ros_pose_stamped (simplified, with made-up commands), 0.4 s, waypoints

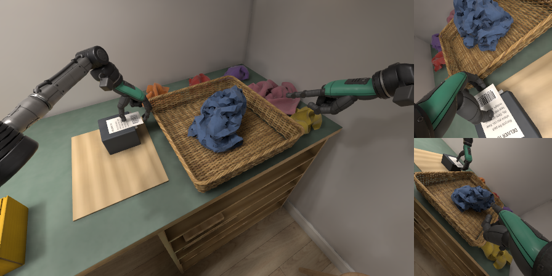R 502 -302 1013, 7 7 -100, 70 70 10, 0, tips 30 83 85, 27 146 94, 5 41 65, -10 38 58, -14 29 74. L 635 260 908, -12 23 -97, -46 85 26, 56, tips 15 -12 125, 23 -82 125, 6 -82 125, -10 -40 66, -22 -39 59. Base. Head 0 41. Camera 121 0 1338, 69 0 -72, 0 -100 0
right_pose: {position: {x: 0.5020, y: -0.3022, z: 1.0126}, orientation: {x: 0.383, y: 0.923, z: 0.047, w: 0.016}}
right_gripper: {position: 0.0000}
right_thumb: {thumb_x: 0.0302, thumb_y: 0.0831, thumb_z: 0.0848}
right_index: {index_x: 0.0269, index_y: 0.1463, index_z: 0.0936}
right_middle: {middle_x: 0.0054, middle_y: 0.0409, middle_z: 0.0646}
right_ring: {ring_x: -0.0096, ring_y: 0.0379, ring_z: 0.0583}
right_little: {little_x: -0.0145, little_y: 0.0295, little_z: 0.0743}
left_pose: {position: {x: 0.6355, y: 0.2600, z: 0.9079}, orientation: {x: 0.241, y: -0.961, z: -0.128, w: 0.032}}
left_gripper: {position: 0.0555}
left_thumb: {thumb_x: 0.0151, thumb_y: -0.0117, thumb_z: 0.1245}
left_index: {index_x: 0.0233, index_y: -0.0823, index_z: 0.1255}
left_middle: {middle_x: 0.0063, middle_y: -0.0821, middle_z: 0.1251}
left_ring: {ring_x: -0.0103, ring_y: -0.0405, ring_z: 0.0660}
left_little: {little_x: -0.0217, little_y: -0.0393, little_z: 0.0594}
base: {forward: 0.0000, left: 0.0000, turn_left: 0.000}
head: {pan: 0.000, tilt: 0.721}

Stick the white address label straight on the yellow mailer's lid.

right_pose: {position: {x: 0.5020, y: -0.3021, z: 1.0127}, orientation: {x: 0.383, y: 0.923, z: 0.047, w: 0.016}}
right_thumb: {thumb_x: 0.0302, thumb_y: 0.0835, thumb_z: 0.0844}
right_index: {index_x: 0.0275, index_y: 0.1468, index_z: 0.0927}
right_middle: {middle_x: 0.0054, middle_y: 0.0410, middle_z: 0.0646}
right_ring: {ring_x: -0.0096, ring_y: 0.0369, ring_z: 0.0586}
right_little: {little_x: -0.0105, little_y: 0.0305, little_z: 0.0722}
left_pose: {position: {x: 0.6191, y: 0.2904, z: 0.9333}, orientation: {x: 0.245, y: -0.969, z: -0.039, w: 0.010}}
left_gripper: {position: 0.0556}
left_thumb: {thumb_x: 0.0152, thumb_y: -0.0118, thumb_z: 0.1245}
left_index: {index_x: 0.0233, index_y: -0.0825, index_z: 0.1255}
left_middle: {middle_x: 0.0063, middle_y: -0.0823, middle_z: 0.1251}
left_ring: {ring_x: -0.0103, ring_y: -0.0404, ring_z: 0.0661}
left_little: {little_x: -0.0214, little_y: -0.0393, little_z: 0.0594}
base: {forward: 0.0001, left: -0.0002, turn_left: 0.000}
